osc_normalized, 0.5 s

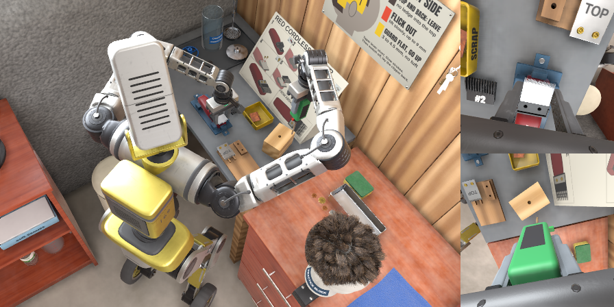R 473 -233 280, -1 0 -100, 90 -43 0, 42. L 433 36 58, 0 0 -100, -91 42 0, 41. Base. Camera -422 -445 1383, 47 24 -85, 52 -85 5

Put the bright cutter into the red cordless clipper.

[0.000, 0.000, 0.000, 0.000, 0.000, 0.000, 0.42, 0.002, 0.001, -0.043, 0.001, 0.000, 0.014, 0.42, 0.000, 0.000, 0.000]
